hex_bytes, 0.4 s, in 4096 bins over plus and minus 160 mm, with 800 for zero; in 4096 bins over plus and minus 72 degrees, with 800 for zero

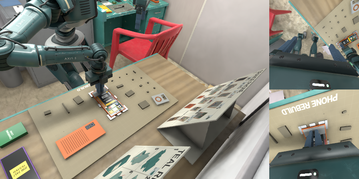R -98 578 531, 0 100 0, 76 0 65, 7. L 70 341 794, 0 100 0, -25 0 -97, 110. Base. Camera 614, 9 72 69, 99 -12 0

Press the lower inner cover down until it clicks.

80280184B800800800EBE800800800800800800000800800800
